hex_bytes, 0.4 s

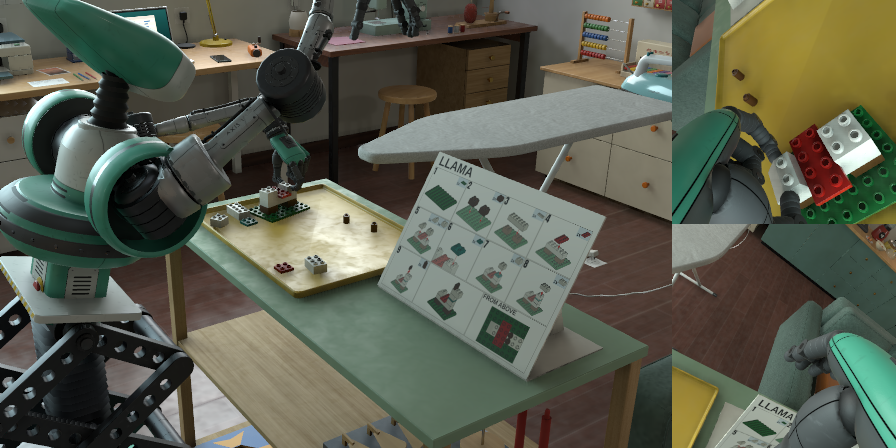R 87 272 1612, -1 100 0, 89 1 47, 96, tips 15 -12 123, 21 106 124, 4 106 125, -13 107 122, -28 104 102. L -119 722 1959, -2 100 2, -70 -3 71, 15, tips 18 -26 107, 18 -68 107, 7 -45 62, -10 -43 56, -22 -42 51. Base. Camera 1536, 0 38 92, 100 0 0

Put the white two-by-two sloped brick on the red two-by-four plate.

800800800800800800000800800800800800800800800800800800800800800800809800801800800800CF87F292A8857D36FC880800800800800800800800800800800800800
